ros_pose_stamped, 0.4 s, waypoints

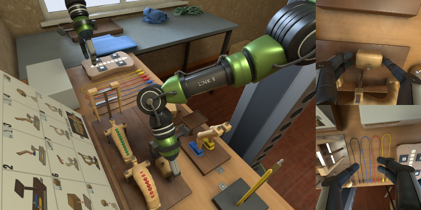R 648 -298 204, -1 0 -100, 14 -99 0, 41, tips 0 -30 145, 12 28 146, -12 28 146. L 527 133 28, 0 0 -100, -12 99 0, 71, tips 0 44 145, 12 -44 146, -12 -44 146. Base. Camera 669 382 558, -30 -66 -69, -92 40 2
right_pose: {position: {x: 0.6480, y: -0.2982, z: 0.2043}, orientation: {x: -0.997, y: -0.072, z: 0.004, w: 0.001}}
right_gripper: {position: 0.0408}
right_thumb: {thumb_x: 0.0000, thumb_y: -0.0299, thumb_z: 0.1454}
right_index: {index_x: 0.0115, index_y: 0.0280, index_z: 0.1464}
right_middle: {middle_x: -0.0115, middle_y: 0.0280, middle_z: 0.1464}
left_pose: {position: {x: 0.5272, y: 0.1330, z: 0.0280}, orientation: {x: 0.063, y: -0.998, z: -0.002, w: 0.000}}
left_gripper: {position: 0.0709}
left_thumb: {thumb_x: 0.0000, thumb_y: 0.0441, thumb_z: 0.1454}
left_index: {index_x: 0.0115, index_y: -0.0439, index_z: 0.1464}
left_middle: {middle_x: -0.0115, middle_y: -0.0439, middle_z: 0.1463}
base: {forward: 0.0000, left: 0.0000, turn_left: 0.000}

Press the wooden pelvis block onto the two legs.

right_pose: {position: {x: 0.6477, y: -0.2980, z: 0.2044}, orientation: {x: -0.997, y: -0.072, z: 0.003, w: 0.001}}
right_thumb: {thumb_x: 0.0000, thumb_y: -0.0301, thumb_z: 0.1452}
right_index: {index_x: 0.0115, index_y: 0.0284, index_z: 0.1464}
right_middle: {middle_x: -0.0115, middle_y: 0.0284, middle_z: 0.1464}
left_pose: {position: {x: 0.5276, y: 0.1332, z: 0.0250}, orientation: {x: 0.062, y: -0.998, z: -0.002, w: 0.000}}
left_gripper: {position: 0.0552}
left_thumb: {thumb_x: 0.0000, thumb_y: 0.0383, thumb_z: 0.1454}
left_index: {index_x: 0.0115, index_y: -0.0365, index_z: 0.1464}
left_middle: {middle_x: -0.0115, middle_y: -0.0365, middle_z: 0.1464}
base: {forward: 0.0001, left: 0.0000, turn_left: 0.000}
